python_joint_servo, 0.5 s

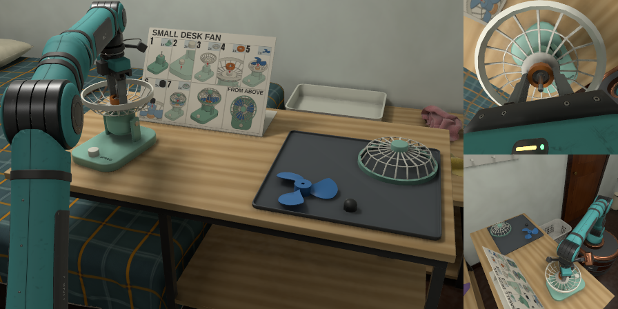R joints -29 30 62 0 88 -129, 837 427 933, 0 0 -100, -38 -93 0, 47. Base. Camera -206 -525 1506, 76 43 -49, 48 -88 -2
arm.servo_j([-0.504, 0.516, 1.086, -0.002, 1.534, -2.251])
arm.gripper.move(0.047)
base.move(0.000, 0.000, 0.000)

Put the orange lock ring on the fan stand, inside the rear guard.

arm.servo_j([-0.504, 0.520, 1.083, 0.000, 1.539, -1.069])
arm.gripper.move(0.038)
